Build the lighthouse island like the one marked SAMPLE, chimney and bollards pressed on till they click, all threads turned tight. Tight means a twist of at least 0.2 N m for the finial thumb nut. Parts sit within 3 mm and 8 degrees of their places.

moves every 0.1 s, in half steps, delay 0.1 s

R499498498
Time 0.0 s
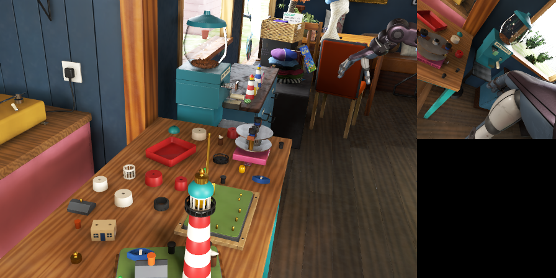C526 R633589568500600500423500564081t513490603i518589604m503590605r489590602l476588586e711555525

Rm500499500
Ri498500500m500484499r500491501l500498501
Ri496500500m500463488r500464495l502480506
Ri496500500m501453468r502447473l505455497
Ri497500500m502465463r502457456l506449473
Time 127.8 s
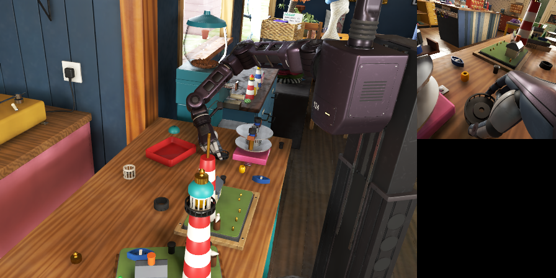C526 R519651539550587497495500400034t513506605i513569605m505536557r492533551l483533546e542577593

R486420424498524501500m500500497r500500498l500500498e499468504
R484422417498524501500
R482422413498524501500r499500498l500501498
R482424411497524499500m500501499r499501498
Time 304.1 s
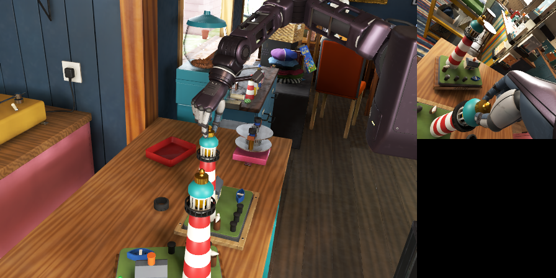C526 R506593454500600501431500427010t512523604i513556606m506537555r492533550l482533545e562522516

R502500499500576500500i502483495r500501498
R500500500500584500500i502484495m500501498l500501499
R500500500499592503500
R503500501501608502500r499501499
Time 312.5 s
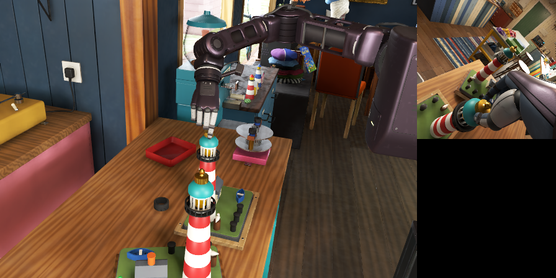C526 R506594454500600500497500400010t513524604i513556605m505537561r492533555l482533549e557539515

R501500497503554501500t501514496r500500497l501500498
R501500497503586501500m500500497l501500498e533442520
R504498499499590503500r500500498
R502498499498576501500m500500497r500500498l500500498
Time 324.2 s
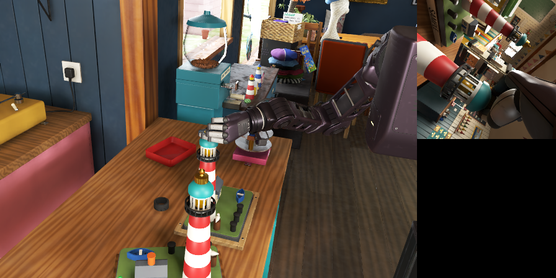C526 R501595455405516528471501404000t513531603i515539602m505539552r491536547l482535543e598605505

R506498500498542501500
R506498500498540501500
R506498498497540499500
R506498498497542499500t508539473i506475483
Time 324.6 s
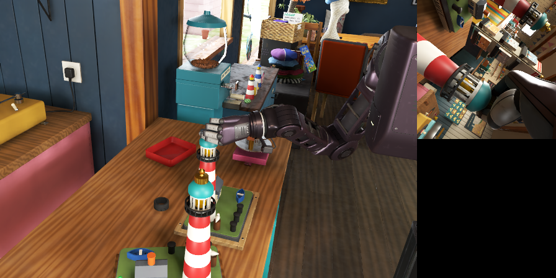C526 R501595457417516553446501416000t513531603i515539602m505539551r491536547l482535543e599615487

R506498498498542501500e488518417
R506498498498540501500e483510432
R506498498498540501500
R506498498498538501500
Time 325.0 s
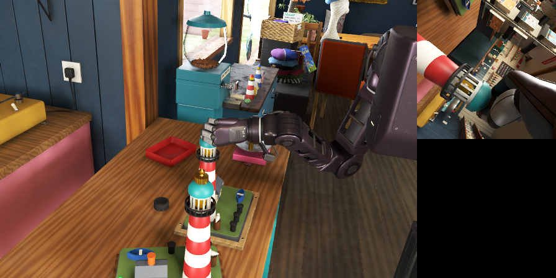C526 R502596458434516574425501434000t513532603i515540602m505539551r491536547l482535543e597618472

R507498495498526501500
hold
R505498496
Rt508537473i506473481
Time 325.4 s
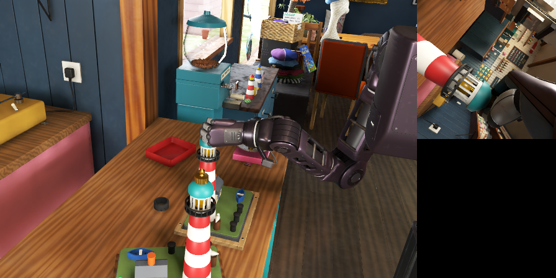C526 R503596458449516584415500448000t514534602i515540602m505539552r491536547l482535543e595619462

hold
R504498494t504522489i503485492m500499501
R506498492t500501500i500499500m500500501
R507498489t500498500i500501500
R508498487t500497500i500502500
R509498484t500491500i499510500m500500502r500500501l500500501
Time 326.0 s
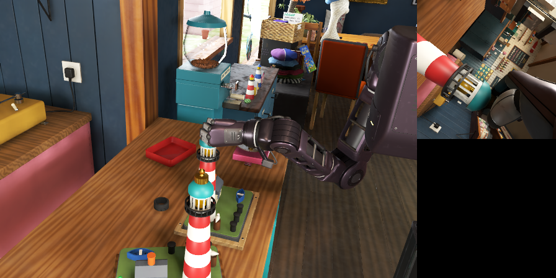C526 R503596458449517585414500448000t513531603i514545604m505540552r491536547l482535543e595619461

R509498484t500484501i499517500m500497504r500498505l501498502
R507498485i499518500m500497508r500499503l500498504
R504498488t499493501i499510501m500499505r500498505l500499503
R502500489i499502501m500500505r500499504
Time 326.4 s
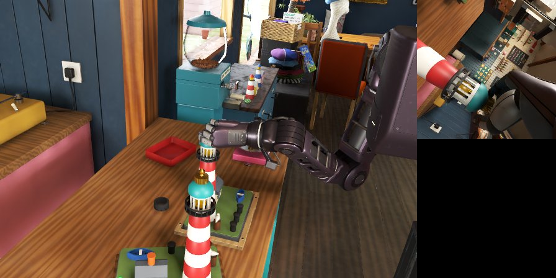C526 R505595456449517584414500448019t513517604i513561604m505537557r491535550l482533545e596619460

R502500489r500499504l500500501
R502500493500490500500r500500502l500500501e503500520
R501500497500476500500i500499500m500500501l500500501e508500552
R501500502500466500500r500500501l500500501e509494581
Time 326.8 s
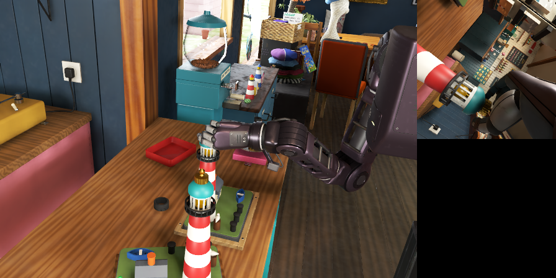C526 R506595454447517583416500446022t512516604i512563605m505537562r491534555l482533547e597620460

R503500503500462500500l500500501
R503500503500462500500l501500501
R503500501500460500500l501500501
R501498502502460499500
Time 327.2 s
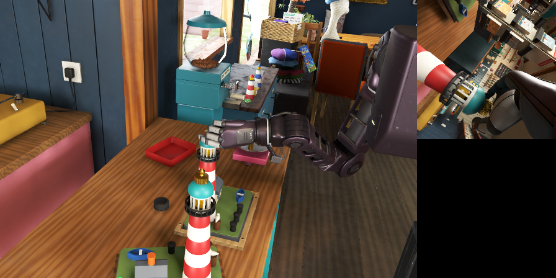C526 R506596454426517565434500425022t512516604i512563605m505537562r492534556l482533549e600617481

R501498502502460499500l500500501
R501500502500462500500
R503500501500462500500
R502500499500460500500
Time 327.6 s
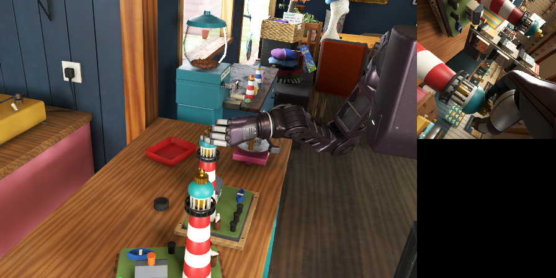C526 R506595454411516543456500410022t512516604i512563605m505537562r492534556l482533550e600609499

R500500500500460500500
R501500502500460500500
R499500503500462500500
R501500502500462500500
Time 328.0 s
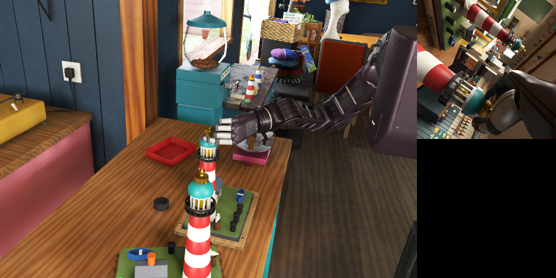C526 R506595454404516521479500402022t512516604i512563605m505537562r492534556l482533550e600599511

R501500502499460498500
R501500502501460497500
R499500503502462499500
R498500501500462500500
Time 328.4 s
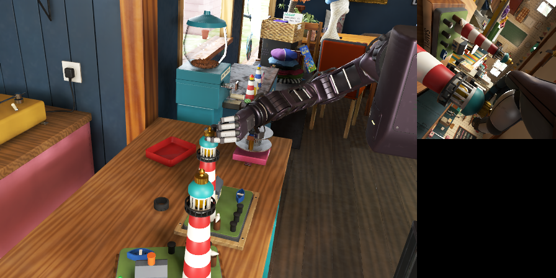C526 R506595454402517491509501400022t512516604i512563605m505537562r492534556l482533550e593577527

R497500503500462500500
R497500503500460500500
R499500503502460499500
R500500500501460497500
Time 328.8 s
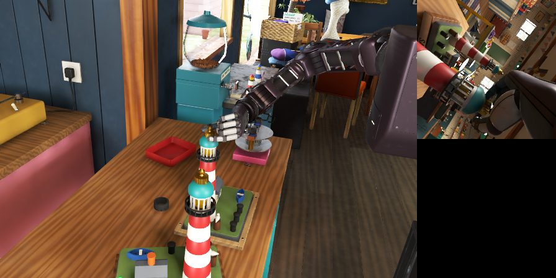C526 R505595454406516469531500405022t512516604i512563605m505537562r492534556l482533550e585562530

R500500500501460497500
R500500500502460499500
R499500498502460499500
R499500498500460500500
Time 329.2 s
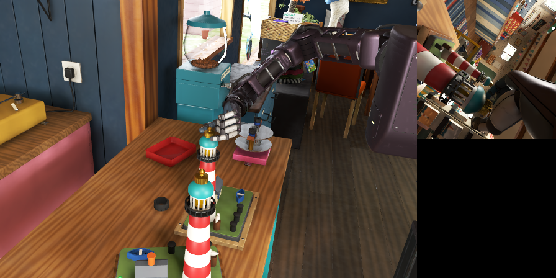C526 R506595454418517445556501417022t512516604i512563605m505537562r492534556l482533550e576552528

R497498499500462500500
R498498501502462499500
R498498501502462499500
R499500498500460500500
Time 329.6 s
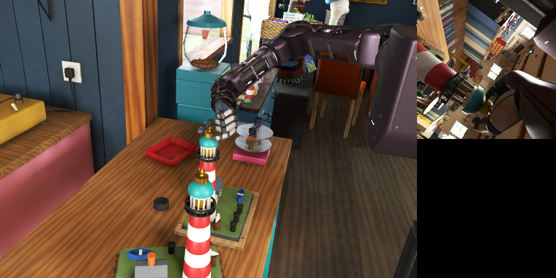C526 R506595454436517425576501435022t512516604i512563605m505537562r492534556l482533550e567550523

R499500496500462500500
R499498496500470500500
R499498498500484500500
hold
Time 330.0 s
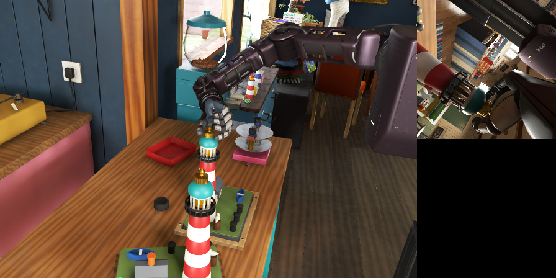C526 R506595454458517411591501457022t512516604i512563605m505537562r492534556l482533550e557551515

hold
hold
hold
hold
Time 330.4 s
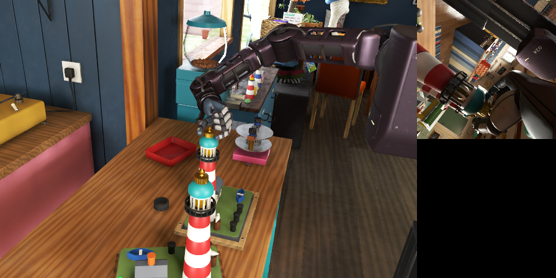C526 R506595454459517411591501458022t512516604i512563605m505537562r492534556l482533550e557551515

hold
R499498496
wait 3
R502502495
R502502493t500504500i500494500
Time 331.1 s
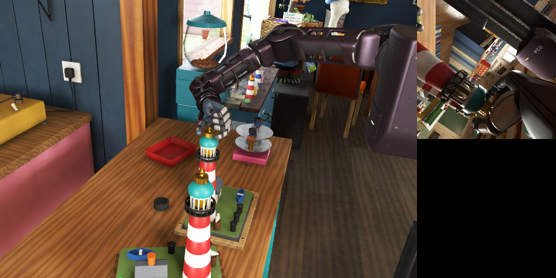C526 R505595454459517411591501458022t512516604i512563605m505537562r492534556l482533550e557551515

R501500491
R499498490t500504500i500494500
R498500488t500504500i500494500
R498500488i500494500
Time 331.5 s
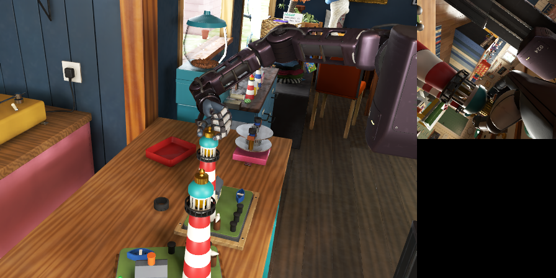C526 R505596453459517411591501458015t513519604i512558606m505537562r492534556l482533550e557552514

R498500488t500504500i501494500
R495500487t500504500i501494500
R495500487t500504500i501494500
R497500491t500504500i501494500
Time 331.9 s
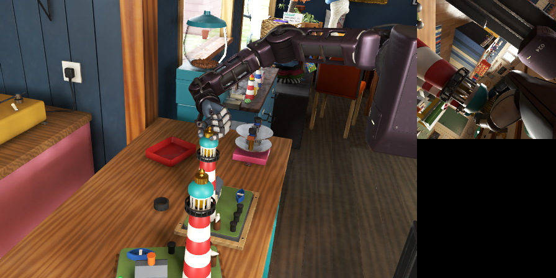C526 R505595452459517411591501458008t513523604i513551606m505537561r492534556l482533550e556552514

R497500491t500504500i500497500
Rt500504500i500499499
Rt502518494i504477490m500500501r500500499
R497500491t505535481i509462475m500500499r500500497l500500498
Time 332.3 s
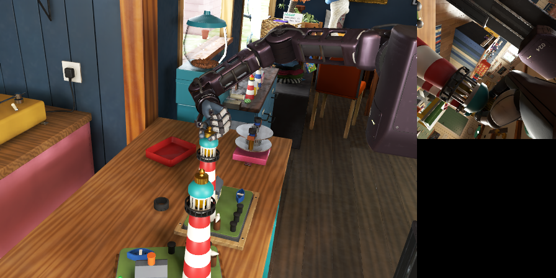C526 R505595451459517411591501458003t513527605i513548606m505537560r492534556l482533550e556552513

Rt508545466i512456460m500500498l501500498
R496500495500502500500i511460463m500500498
R497500497500514500500t507541470i510463467m500500499r500500498l501501498
R497500499502530499500i509464469m500499499r500500498
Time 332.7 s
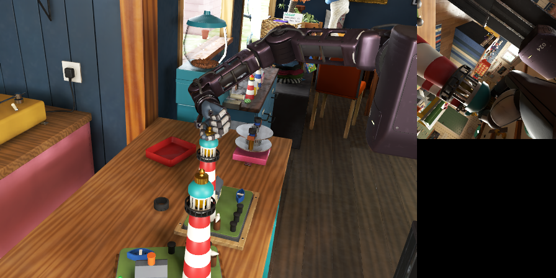C526 R504596450458517411590501457000t513532602i515540602m505540555r492534553l482533548e556552513

R500500500502538499500m500499500r500500498l500500498
R500500500502540499500t507537476i508467474r500500498l500500498
R500500500500540500500t508540471i509464469m500498500r500500498e543498534
R499500503499540498500t508540470r500500498l500500498
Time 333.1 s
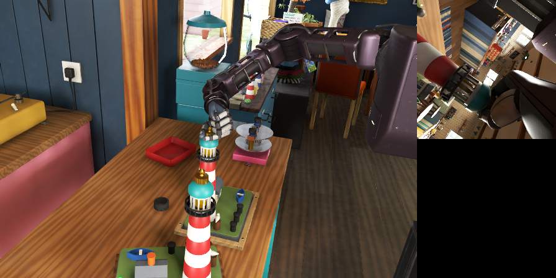C526 R503596450437517424577501436000t513531602i515540602m505540553r492534550l482534545e563552520

R501500502499540498500i509465470m500498500r500501498
R501500502501540497500l500501499
R501500502502540499500
R501498504500542500500
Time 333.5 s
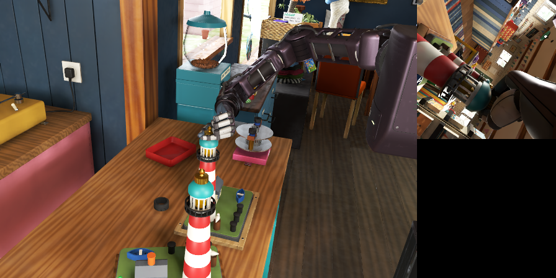C526 R502596451419517444557501418000t513531602i515539602m505540552r492534548l482534543e571553525

R501498504499542498500i509466471m500498500r500501499l500501499
R501498504499540498500
R503498503499538498500
R505498502501538497500i508468472r500501499
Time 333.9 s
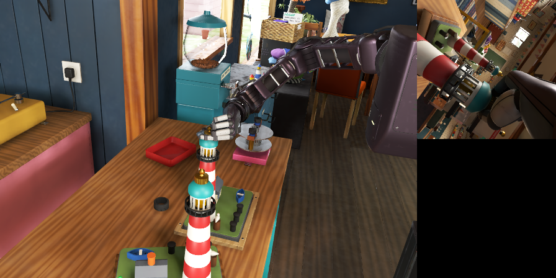C526 R501595452407516467533500406000t512531602i515538602m506539551r492535547l482536543e580561528

R505498502501538497500
R508498504499536498500t509542469i508469474
R508498504500538500500
R507498502500540500500t511540468i507471475e547608446
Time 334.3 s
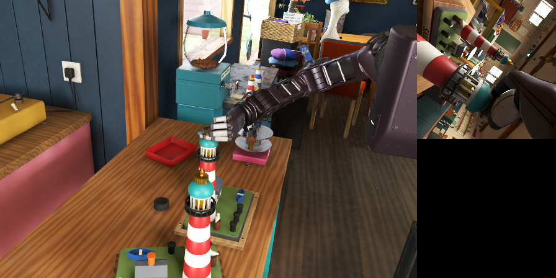C526 R501596453402516494506500400000t510532602i516536601m506539551r492536547l482536542e591582523

R507498502500542500500m500499502
R507498502500542500500t510539470i507472476
R507498502500542500500t511539470
R509498501499542498500
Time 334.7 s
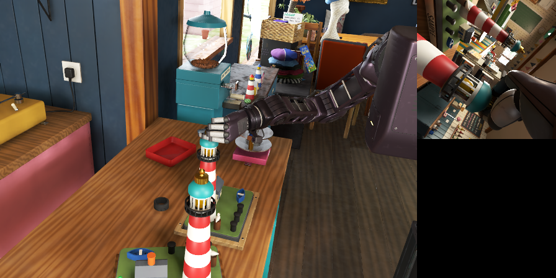C526 R501596455403516521479500402000t511532601i516536601m506538550r492536547l482536542e597600510

R509498501499542498500
R509498501499540498500
R508498499500526500500i506475479
R508498499i506475480
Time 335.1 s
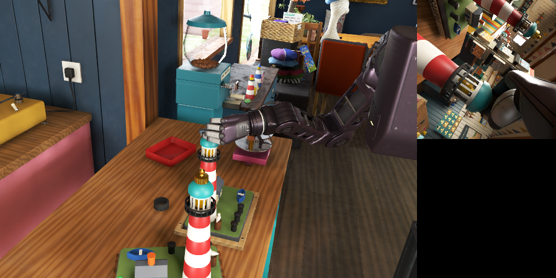C526 R501596456411516543457500410000t511535600i516533600m506538549r492536547l482536542e599610496

R508498499499504498500t512537471
Ri506475479
hold
hold
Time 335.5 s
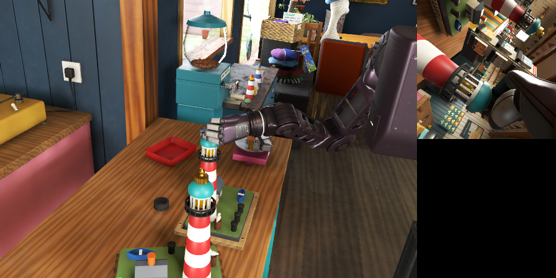C526 R501596456412516544456500410000t509535600i516534600m506538549r492536547l482536542e599611495

R511498496t508522489i503485491m500500502
R513498495t500501500i500499500m500500501
R515498495t500498500i500502500
R517498494t501498500i500503500
R516500492t502491501i499513501m500500502r500500501l500499501
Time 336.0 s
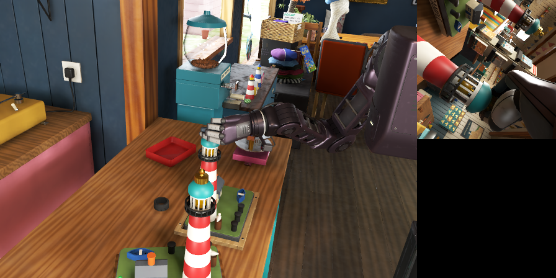C526 R502595456412517544455500411000t509530601i515541603m506538550r492536547l482536542e599611495

R516500490t503481502i498523501m500499505r500498505l501497503
R516498490t504478502i498526500m500498507r500499504l501498505
R510498492t502488502i498517501m500498507r500498506l500499503
R506500494t501499501i499504501m499499506
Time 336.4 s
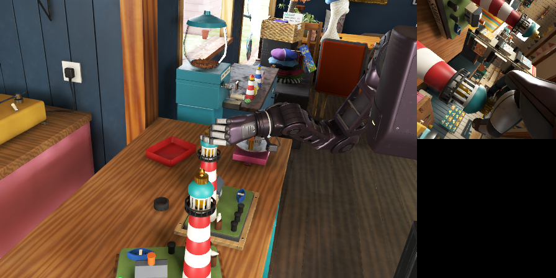C526 R505595455412517544455500411027t512511604i513565604m506536556r492535551l482533546e601611495

R506498494500498500500m499500505r500499504l500500501
R509490495500492500500
R511480496500486500500t500494500i500506500l500500501
R516470499500480500500t500482500i500518500l500500501
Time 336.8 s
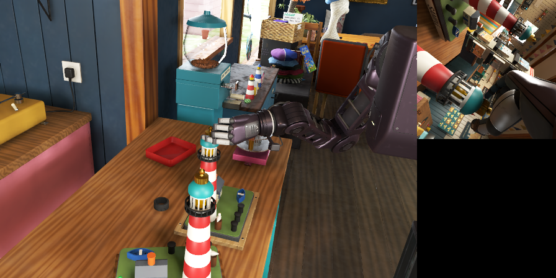C526 R506594454410517541458500409025t513513604i512566605m505536562r492533555l482533547e601611496

R523464498500476500500t500478499i500522499l500500501
R526466502502472499500l500500502
R528468503502470499500
R531472504500468500500
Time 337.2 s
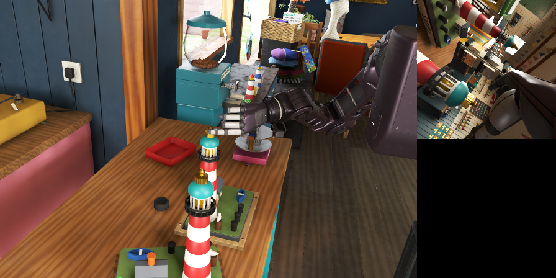C526 R511588454405517525474501403059t512491604i512588604m505536562r492534555l482533549e601603508

R533474503500466500500t500499500
R533476503500468500500
R531478504500470500500
R527484503500476500500
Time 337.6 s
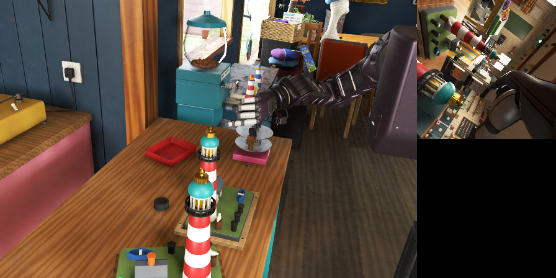C526 R518582455401517504496501400060t512489603i512589604m505536562r492534555l482533550e604588522

R518488502500484500500
hold
R501498497
hold
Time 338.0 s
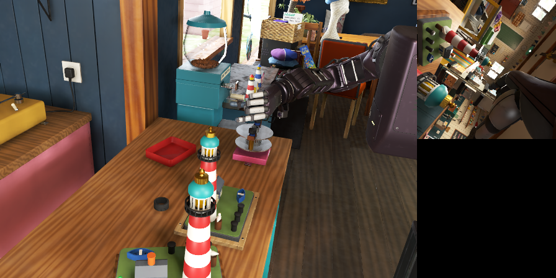C526 R521580455402517494506500400060t512489603i512589604m505536562r492534555l482533550e607577529

hold
hold
hold
R500500500
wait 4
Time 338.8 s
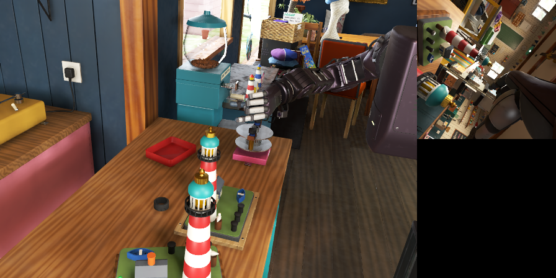C526 R521581456402517494506501400060t512489603i512589604m505536562r492534555l482533550e607577529

hold
hold
hold
hold
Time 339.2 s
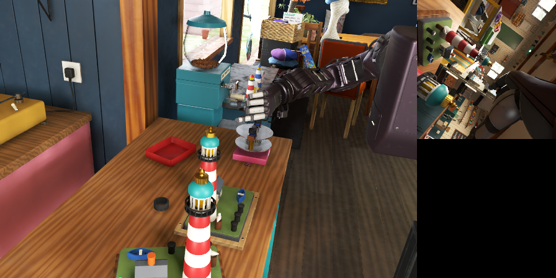C526 R521581456402517494506501400060t512489603i512589604m505536562r492534555l482533550e607577529

hold
hold
hold
hold
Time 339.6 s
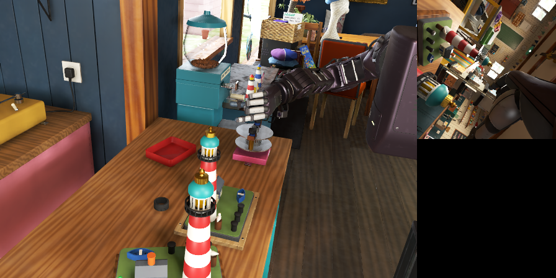C526 R521581456402517494506501400060t512489603i512589604m505536562r492534555l482533550e607577529

done
